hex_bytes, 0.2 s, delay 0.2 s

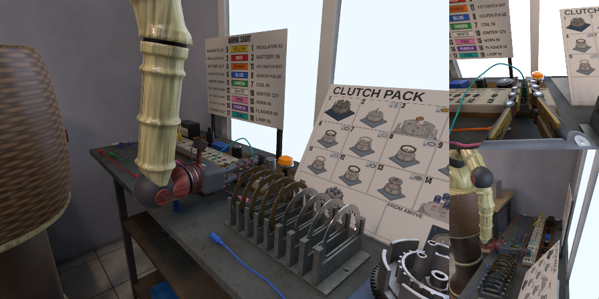R 57 270 686, 75 8 66, 66 0 -75, 12. Camera 330, -1 31 95, 100 3 0

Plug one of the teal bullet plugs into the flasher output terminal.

83C818819800800800FF7
